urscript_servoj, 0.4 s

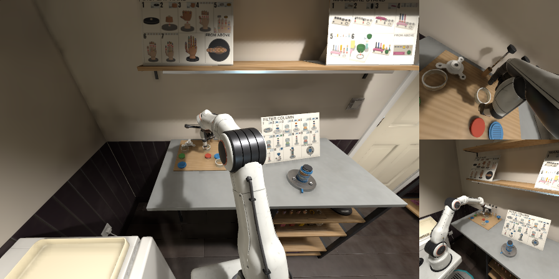R joints -5 33 78 -32 40 23, 818 33 963, 1 -1 -100, 97 -26 1, 43, tips 21 22 177, 22 111 178, 9 62 105, -14 57 94, -30 55 84. Torso joints 469. Base. Camera 29 142 1553, 81 -14 -57, -17 -99 0
servoj([-0.0787, 0.5716, 1.3685, -0.5577, 0.7015, 0.4027])
rq_move(175)
set_thumb([0.021, 0.022, 0.177])
set_index([0.022, 0.111, 0.178])
set_middle([0.009, 0.062, 0.105])
set_ring([-0.014, 0.057, 0.094])
set_little([-0.030, 0.055, 0.084])
set_torso([0.469])
set_base([0.000, 0.000, 0.0000])

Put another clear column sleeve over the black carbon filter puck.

servoj([-0.0737, 0.5846, 1.3885, -0.5602, 0.6616, 0.4285])
rq_move(174)
set_ring([-0.014, 0.057, 0.093])
set_base([0.000, 0.000, -0.0001])
